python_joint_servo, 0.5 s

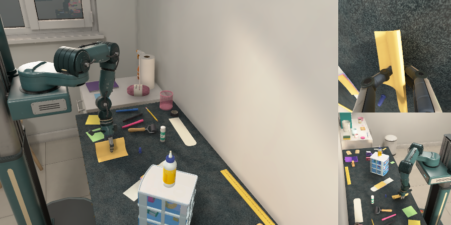R joints 29 -79 90 115 50 -17 -91, 299 -7 20, 2 -32 -95, -6 94 -32, 0, tips 0 -7 120, 10 7 122, -10 7 122. Torso joints 811. Camera 154 -1012 834, 34 78 -52, 93 -37 4
arm.servo_j([0.498, -1.371, 1.570, 2.006, 0.866, -0.297, -1.582])
arm.gripper.move(0.000)
arm.move_thumb(0.000, -0.007, 0.120)
arm.move_index(0.010, 0.007, 0.122)
arm.move_middle(-0.010, 0.007, 0.122)
torso.move(0.811)

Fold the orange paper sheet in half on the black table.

arm.servo_j([1.366, -1.919, 1.497, 1.756, -0.023, -0.114, -1.062])
arm.gripper.move(0.013)
arm.move_thumb(0.000, -0.014, 0.122)
arm.move_index(0.010, 0.013, 0.123)
arm.move_middle(-0.010, 0.012, 0.123)
torso.move(0.810)
